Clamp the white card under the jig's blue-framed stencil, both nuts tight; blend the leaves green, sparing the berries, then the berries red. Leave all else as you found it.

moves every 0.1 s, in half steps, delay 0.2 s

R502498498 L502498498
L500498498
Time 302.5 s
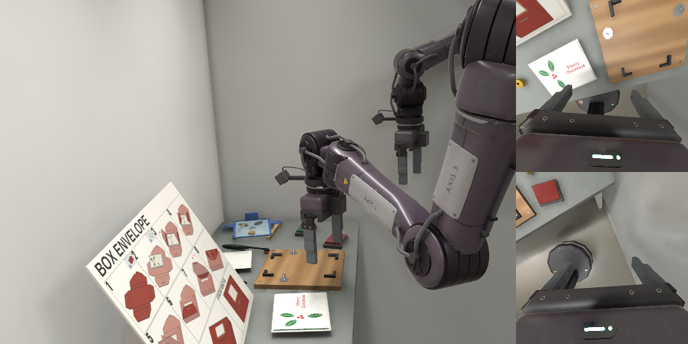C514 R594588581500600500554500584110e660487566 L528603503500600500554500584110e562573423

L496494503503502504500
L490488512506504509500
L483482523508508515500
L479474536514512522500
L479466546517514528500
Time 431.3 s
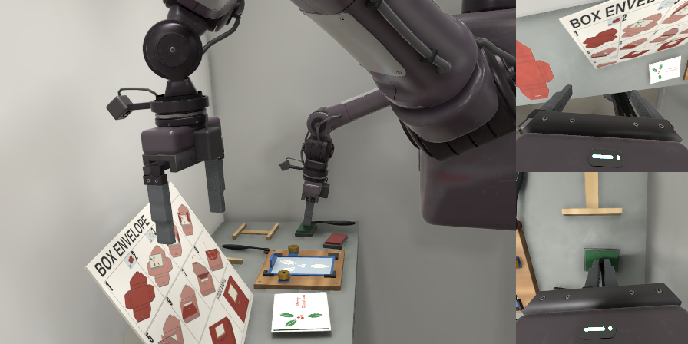C514 R527621600480598505521500598009e600523563 L477552411500600500543500590110e505476343

R505502503
R505502503
hold
hold
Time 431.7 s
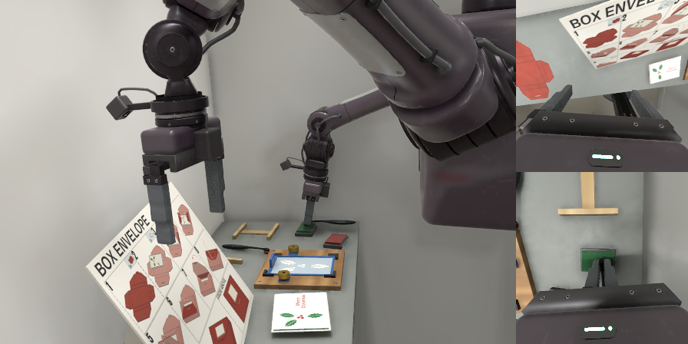C514 R527621602480598505521500598009e600523563 L477552411500600500543500590110e505476343

R504502497
R504500497
R504488497
R503472493e502484502
R504452471
R507444440
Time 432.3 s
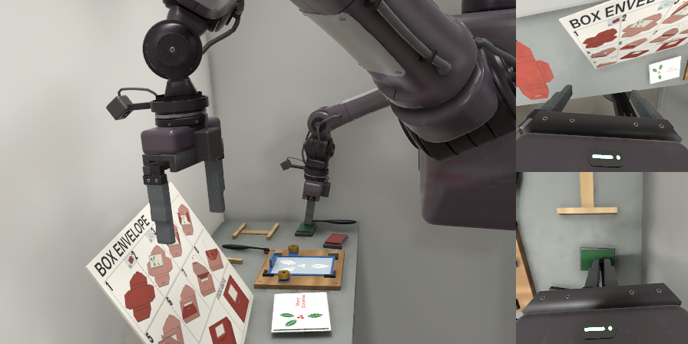C514 R528620602480598505521500598009e601523563 L476552411500600500543500590110e505476343

R508462408
R508488385
R507498377498498498500
R507500377
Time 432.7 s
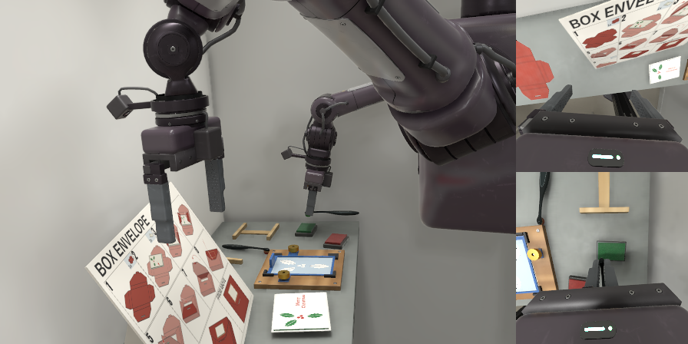C514 R529611590480598505521499598009e609519562 L477552411500600500543500590110e505477343

R509500375500498500500
R511498375500498500500
R511498377e486496504
R509502381498498500500
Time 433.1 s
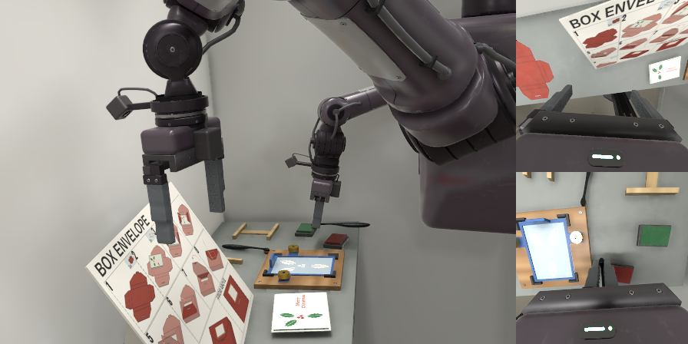C514 R530611563481598505520499598009e614520562 L476552411500600500543500590110e505477343

R506520398
R506540420
R503544455500498500500
R504534485
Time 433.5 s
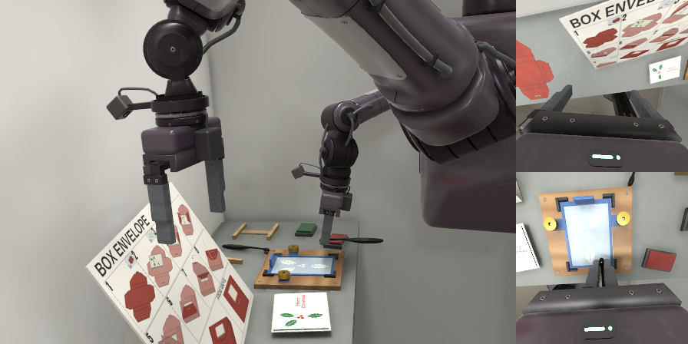C514 R532613538481598504519500598009e610520562 L477552411500600500543500590110e505477343

R504518497
hold
hold
hold
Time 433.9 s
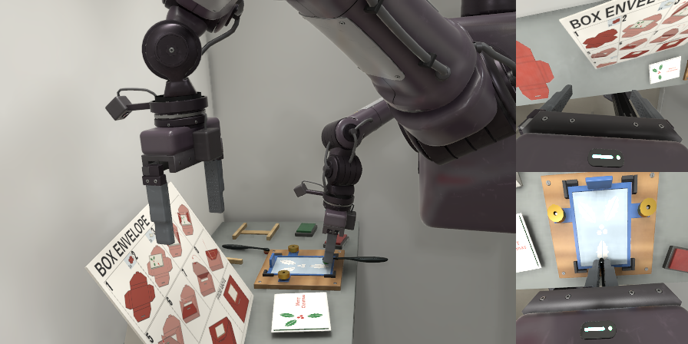C514 R532620532481598504518500598009e606523562 L476552411500600500543500590110e505477343

hold
hold
R502500502
R502500502
hold
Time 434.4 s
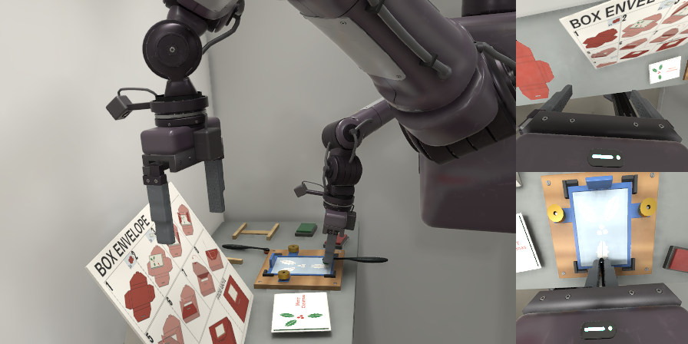C514 R532620532481598504518500598009e606523562 L476552411500600500543500590110e505477343

hold
R502502500
R502506500
R502508498
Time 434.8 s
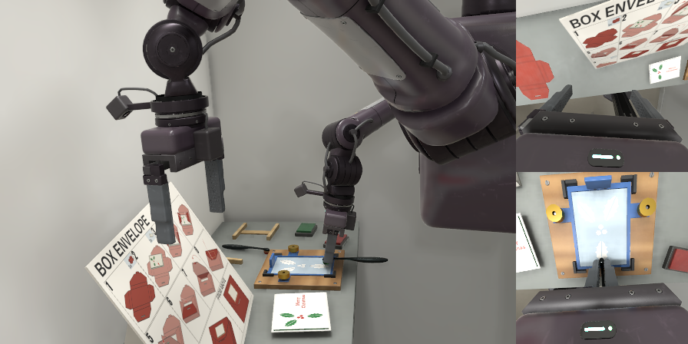C514 R533620532481598504518500598009e606523562 L477552411500600500543500590110e505477343

R502508500
R501504504
R500504510
R494504513
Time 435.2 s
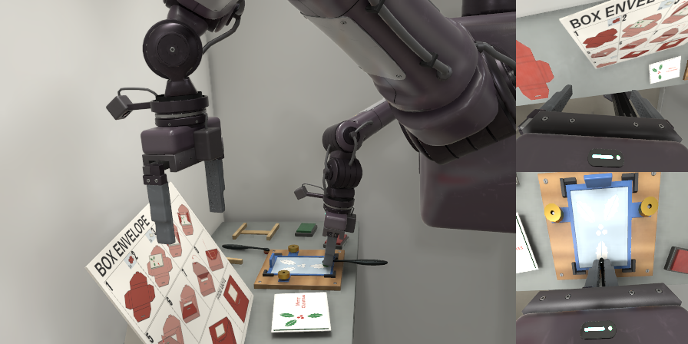C514 R532622532480598504518500598009e606523562 L477552411500600500543500590110e505477343

R492504511
R489504510
R489504508
R489504506
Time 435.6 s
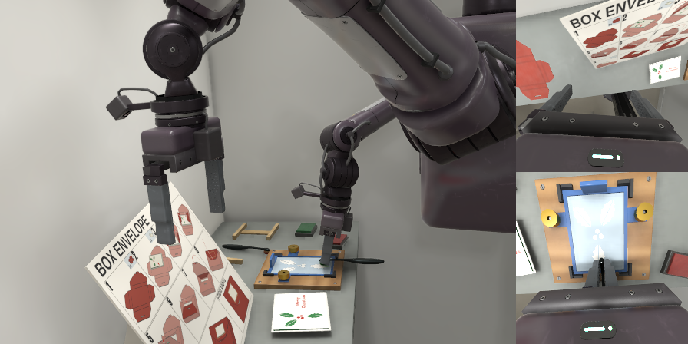C514 R531622535480598504518500598009e605523562 L477552411500600500543500590110e505477343

R488504504
R488504502
R488504500
R489504498
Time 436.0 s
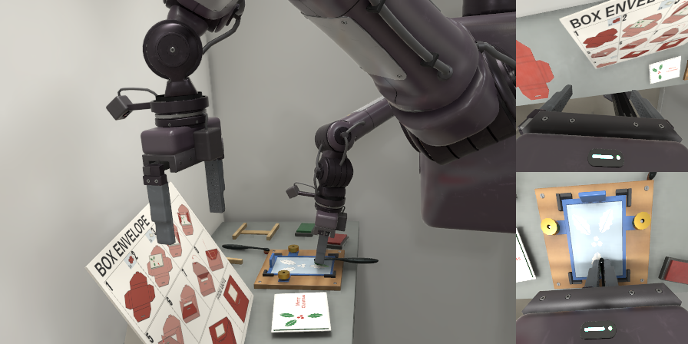C514 R528622536480598504518500598009e603524563 L477552411500600500543500590110e505477343

R489504496
R489504494
R492504489
R498504486
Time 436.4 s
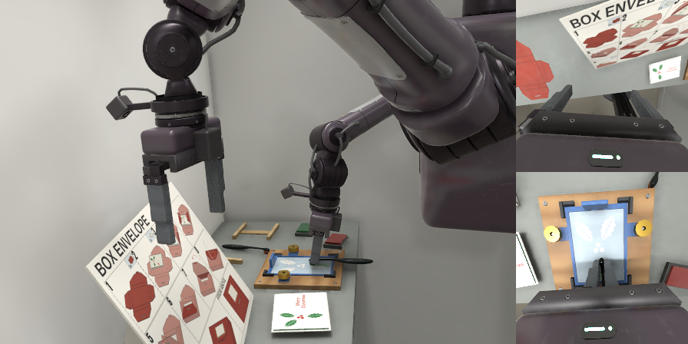C514 R525622535480598504518500598009e600524563 L477552411500600500543500590110e505477343

R506504485
R510504486
R514504488
R517504489
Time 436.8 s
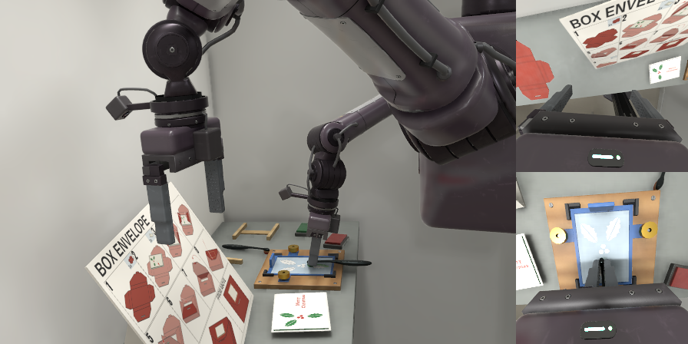C514 R524622533480598504518500598009e598525562 L476552411500600500543500590110e505477343

R517504491
R517504493
R519504495
R520504497
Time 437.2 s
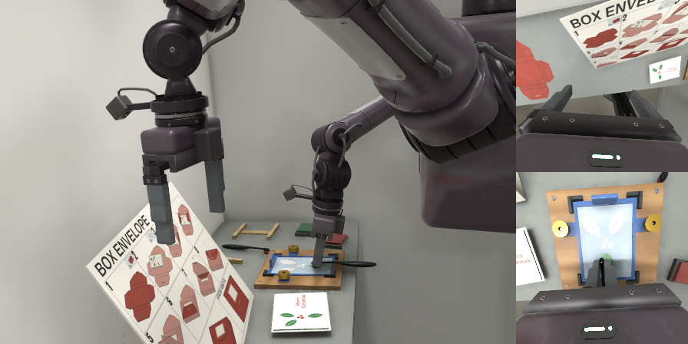C514 R527622531480598504518500598009e600525562 L476552411500600500543500590110e505477343

R520504497
R520504499
R518504501
R517504505
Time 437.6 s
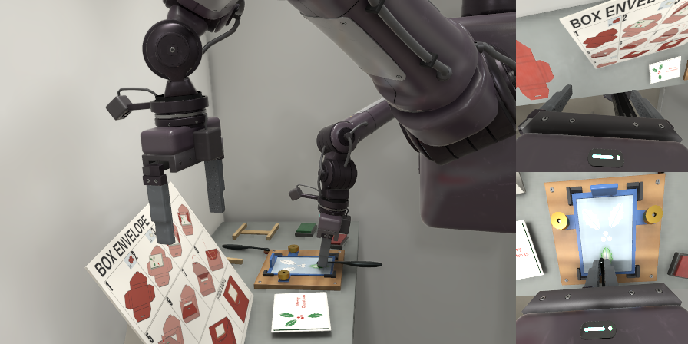C514 R530622531480598504518500598009e603524562 L476552411500600500543500590110e505477343

R514504510
R506504509
R499504508e488492502
R493504509e484492503
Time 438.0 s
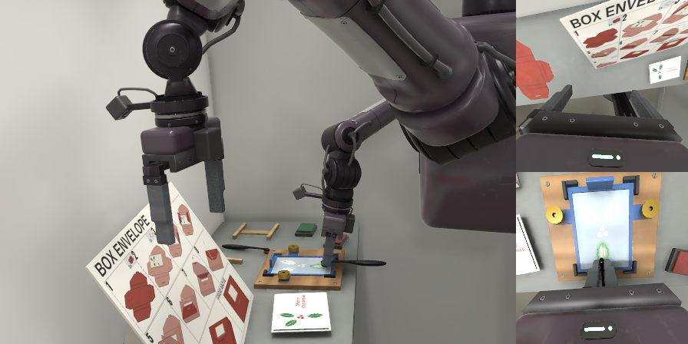C514 R532622532480598504518500598009e606524562 L477552411500600500543500590110e505477343

R491504509e486500500
R491504506e488506500
R490504504
R488504504
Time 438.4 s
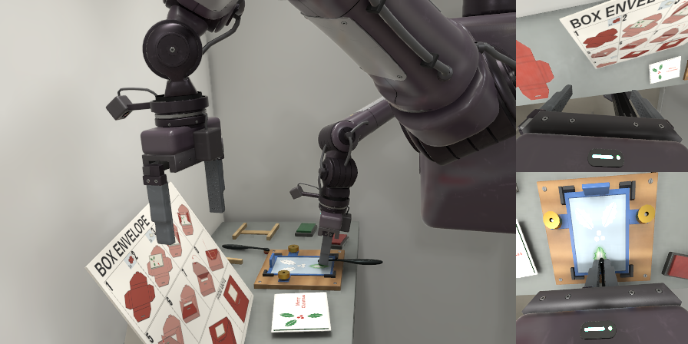C514 R530622534480598504518500598009e604523563 L476552411500600500543500590110e505477343

R488504504
R490504502
R490504500
R489504498
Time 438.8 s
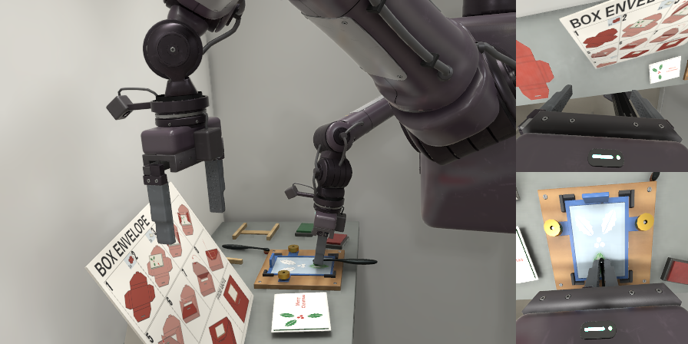C514 R527622535480598504518500598009e602524563 L477552411500600500543500590110e505477343

R491504495
R499504492
R508504489
R516504487
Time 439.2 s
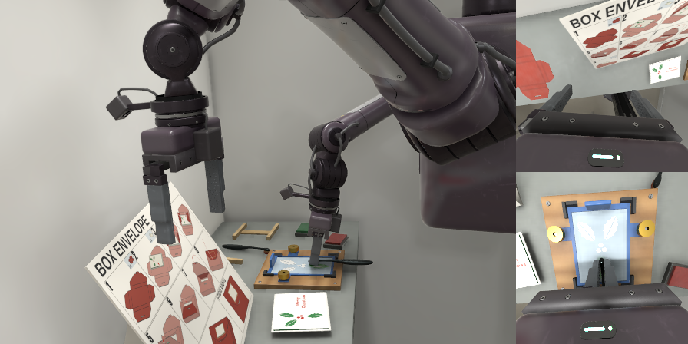C514 R524622534480598504518500598009e599524563 L476552411500600500543500590110e505477343

R519504491
R519504493
R519504495
R520504497
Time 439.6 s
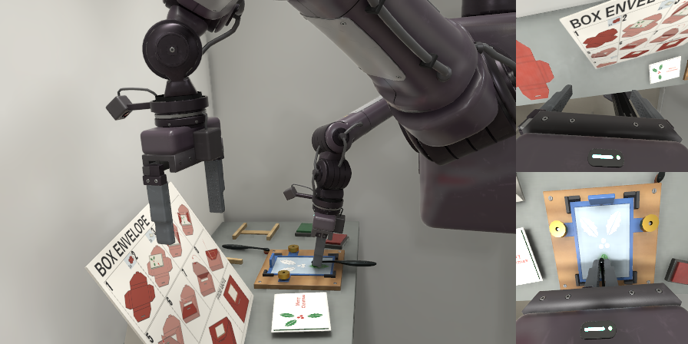C514 R527622532480598504518500598009e601524563 L477552411500600500543500590110e505477343

R520504497
R518504499
R517504503
R507504505
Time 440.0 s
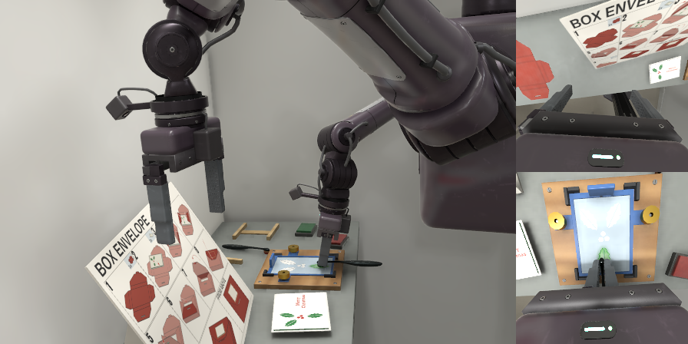C514 R530622532480598504518500598009e604524563 L476552411500600500543500590110e505477343

R495504505
R488504504
R488504504
R488504504
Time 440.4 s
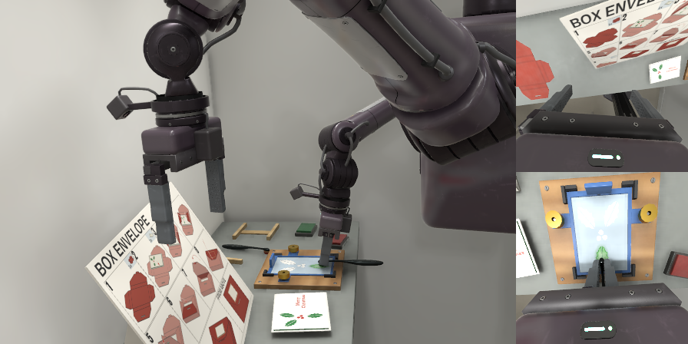C514 R529622533480598504518500598009e603524563 L477552411500600500543500590110e505477343

R488504504
R488504502
R488504502
hold
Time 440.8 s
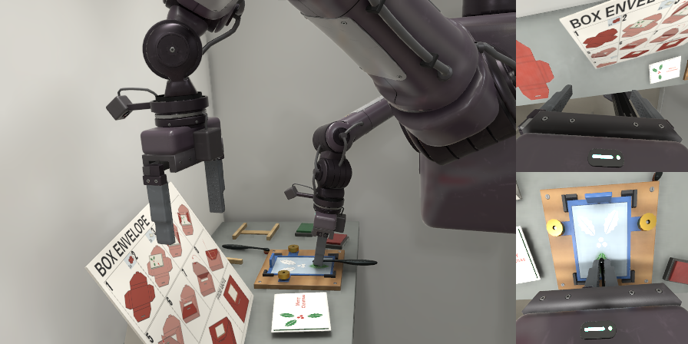C514 R527622534480598504518500598009e601524563 L477552411500600500543500590110e505477343

hold
R502504500
hold
R502502500
R502490500
R503474504
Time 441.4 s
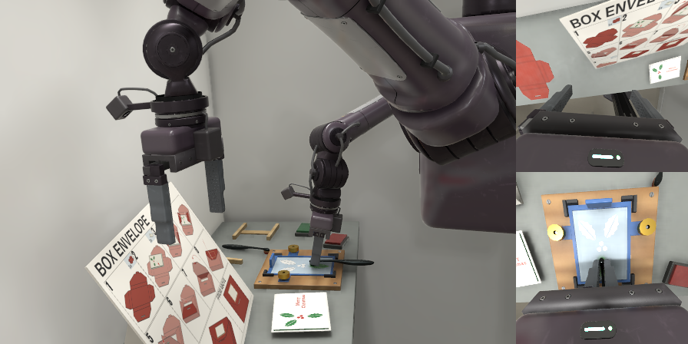C514 R525622534480598504518500598009e600524563 L477552411500600500543500590110e505477343

R503450518
R504438540e525472502
R504456574
R504482603500502498500
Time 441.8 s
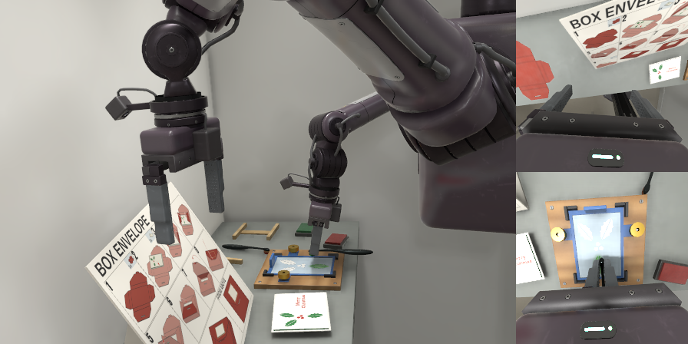C514 R525614537481598504518500598009e602523563 L476552411500600500543500590110e505477343

R502496617
R503500619500502500500
R504500617
R504498615500502500500
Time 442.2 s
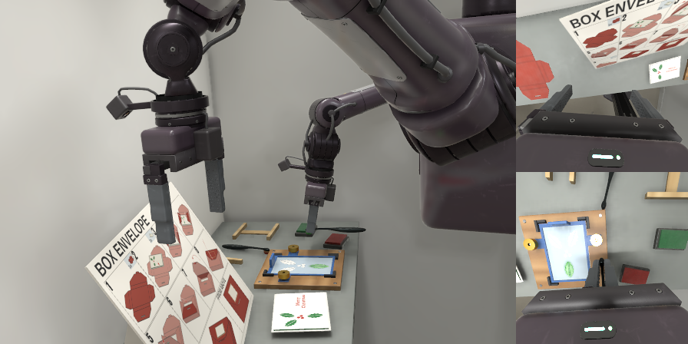C514 R525610560481598503519500598009e608519563 L477552411500600500543500590110e505477343

R504498615e472494504
R503504611502502500500
R502524587
R503544554
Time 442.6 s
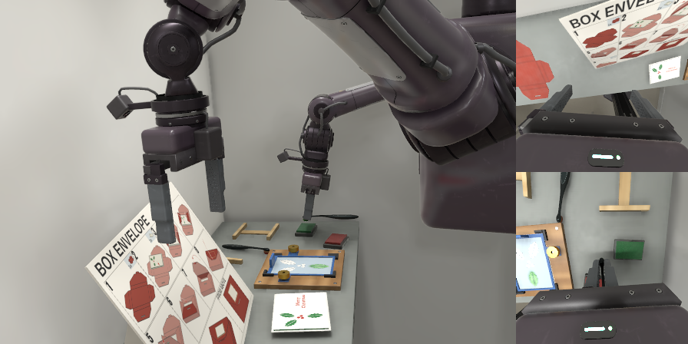C514 R526611586482598503520501598009e607519563 L477552411500600500543500590110e505477343

R502544524
R503534504
R504518499
R505506505500502500500
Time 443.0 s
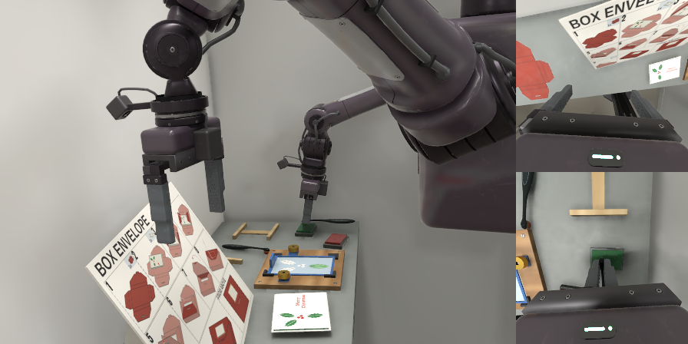C514 R526620597482598504521500598009e600522563 L476552411500600500543500590110e505477343

R506504509
R506504511
R506504511
R506504509
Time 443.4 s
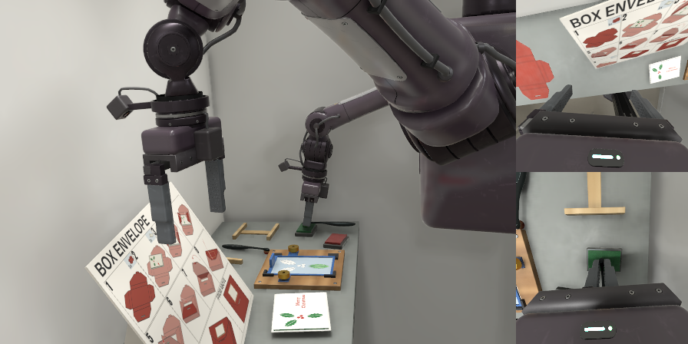C514 R527621599481598504521500598009e599522563 L477552411500600500543500590110e505477343

R507504507
R507504505
R507504505
R507504505
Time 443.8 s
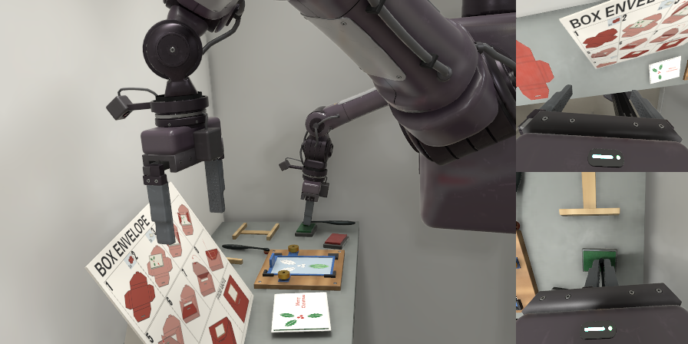C514 R527621601481598504521500598009e599522563 L477552411500600500543500590110e505477343

hold
hold
hold
R504488497
R503472493
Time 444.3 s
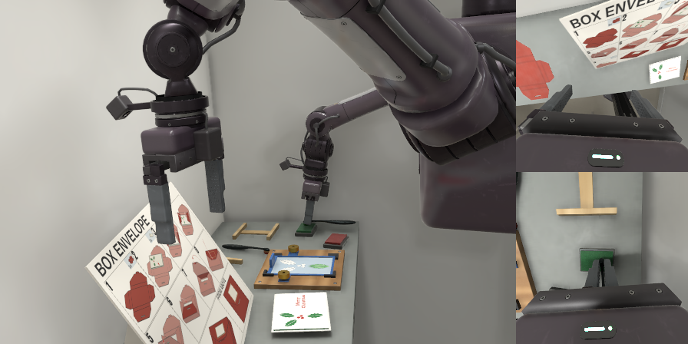C514 R528621602481598504521500598009e599523563 L477552411500600500543500590110e505477343

R503454469
R507448440500498500500
R508462408
R508484385500498500500
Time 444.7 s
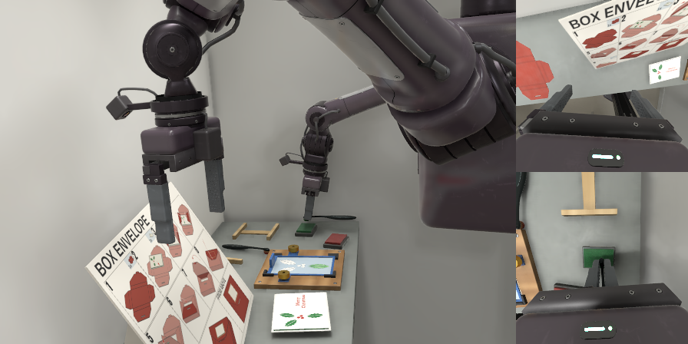C514 R528616599482598504521500598009e602521563 L476552412500600500543500590110e505477343

R509498377
R509500377500498500500e518494499
R509500375
R511498375
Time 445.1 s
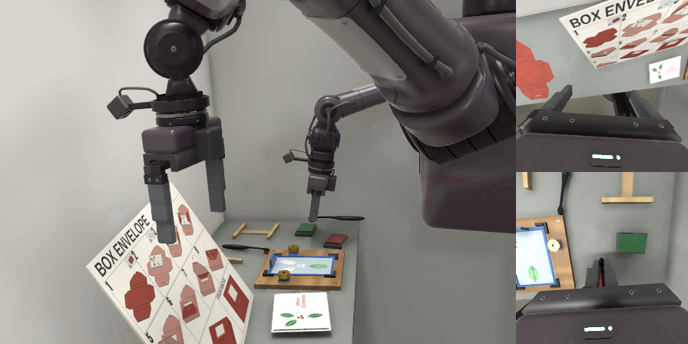C514 R530611577482598504520500598009e612520562 L477552411500600500543500590110e505477343

R511498377498498500500
R509502381500496500500
R508522397
R508540420
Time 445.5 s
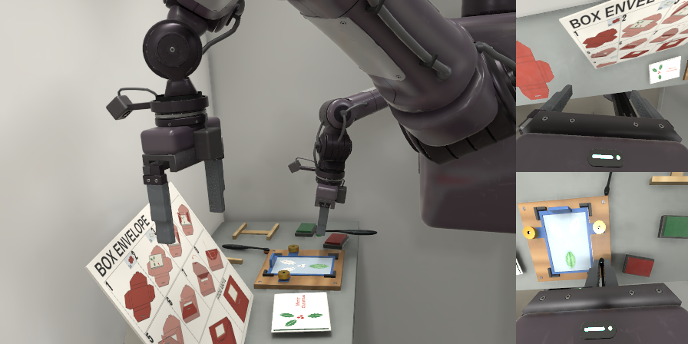C514 R532611550481598504519500598009e613519562 L477552411500600500543500590110e505477343

R505542455
R504534485
R502518500
R502506500
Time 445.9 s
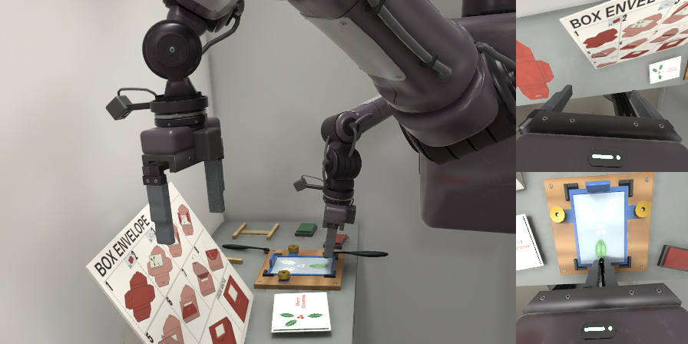C514 R533619532482598504518499598009e606523562 L476552411500600500543500590110e505477343

hold
hold
R500500500
R500504500
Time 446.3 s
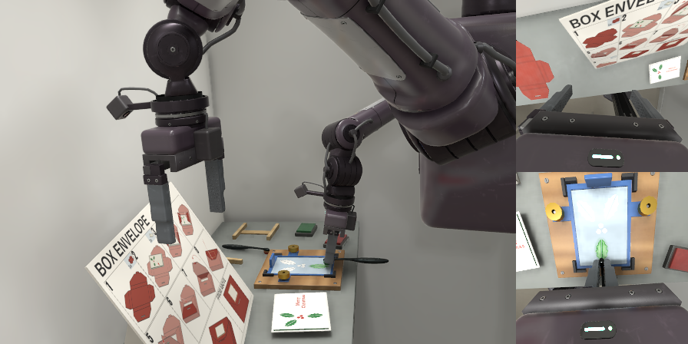C514 R533621532481598504518500598009e606523562 L477552411500600500543500590110e505477343

R500506500498498500500
R500506498
R497504494e486494502
R494502491e480496501
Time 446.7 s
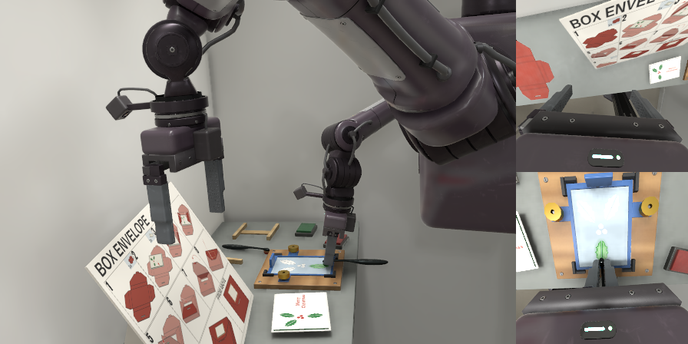C514 R533622532481598503517500599009e606524562 L476552411500600500543500590110e505477343

R491502491
R487502494
R488502498
R488502500
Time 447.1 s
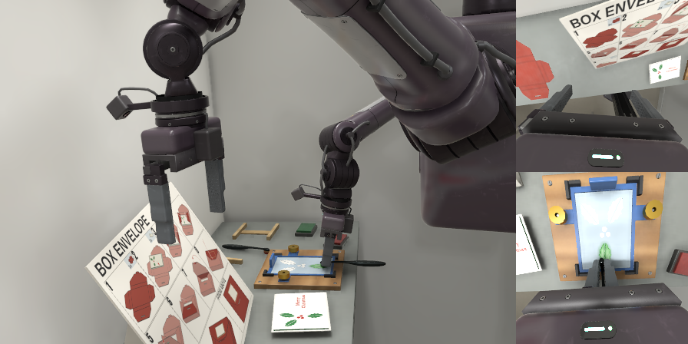C514 R531622531481598503517500599009e603523563 L477552411500600500543500590110e505477343

R488502500
R488502502
R486502504
R487502506
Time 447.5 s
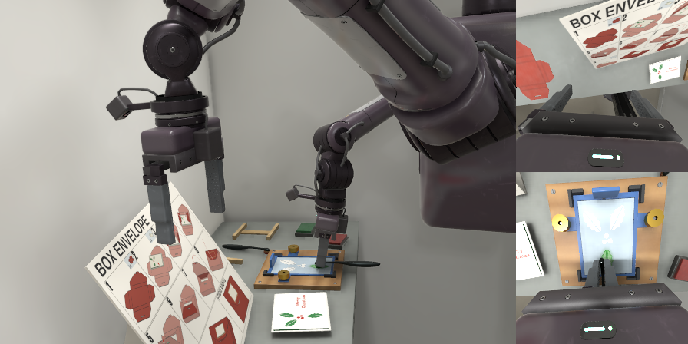C514 R528622531481598503517500599009e600524563 L477552411500600500543500590110e505477343

R489502508
R491502509
R494502511
R496502513
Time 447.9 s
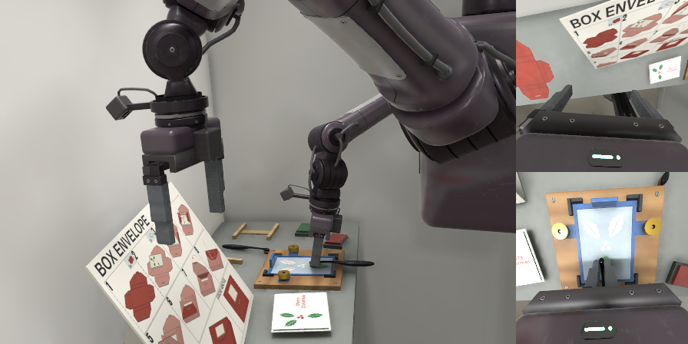C514 R525622532481598503517500599009e598524562 L476552411500600500543500590110e505477343

R502502512
R510502511
R515502506
R519502503
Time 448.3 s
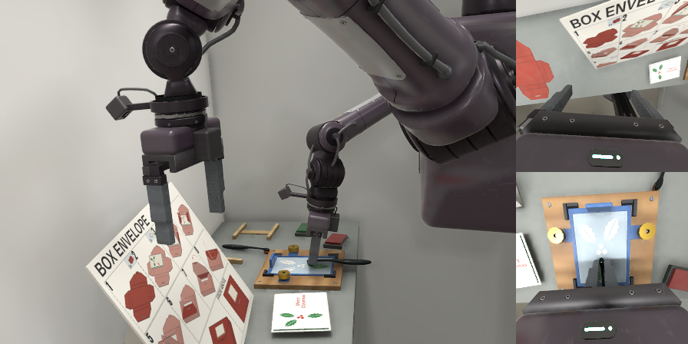C514 R524622535481598503517501599009e598524563 L476552411500600500543500590110e505477343

R518502501
R518502501
R518502499
R517502495
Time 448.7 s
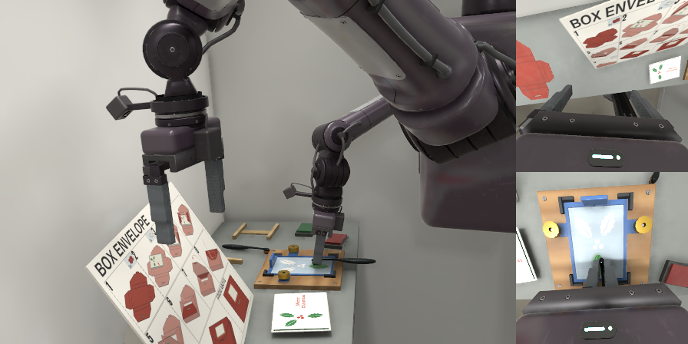C514 R527622536481598503517500599009e602523563 L477552411500600500543500590110e505477343

R517502493
R517502493
R517502491
R515502490
